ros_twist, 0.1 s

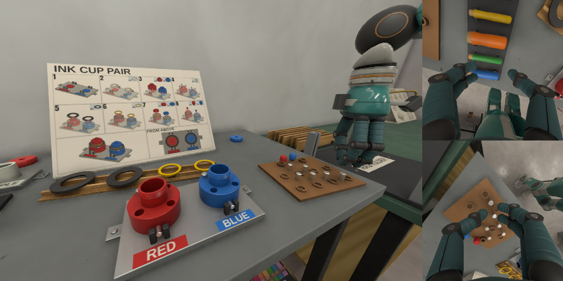R 332 -424 68, -6 4 -100, -76 65 7, 17, tips 0 -17 146, 12 16 146, -12 16 146. L 396 248 114, -1 2 -100, 29 -96 -2, 53, tips 0 36 146, 12 -35 146, -12 -35 146. Base. Head -23 20. Camera 193 -37 209, 86 -37 -34, -40 -92 0

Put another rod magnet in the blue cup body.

right_twist: {linear: {x: 0.000, y: -0.003, z: -0.025}, angular: {x: 0.00, y: 0.00, z: 0.00}}
right_gripper: {position: 0.016}
right_thumb: {thumb_x: 0.000, thumb_y: 0.000, thumb_z: 0.000}
right_index: {index_x: 0.000, index_y: 0.000, index_z: 0.000}
right_middle: {middle_x: 0.000, middle_y: 0.000, middle_z: 0.000}
left_twist: {linear: {x: 0.000, y: 0.000, z: 0.000}, angular: {x: 0.00, y: 0.00, z: 0.00}}
left_gripper: {position: 0.053}
left_thumb: {thumb_x: 0.000, thumb_y: 0.000, thumb_z: 0.000}
left_index: {index_x: 0.000, index_y: 0.000, index_z: 0.000}
left_middle: {middle_x: 0.000, middle_y: 0.000, middle_z: 0.000}
cmd_vel: {linear: {x: 0.000, y: 0.000}, angular: {z: 0.00}}
head: {pan: 0.00, tilt: 0.00}
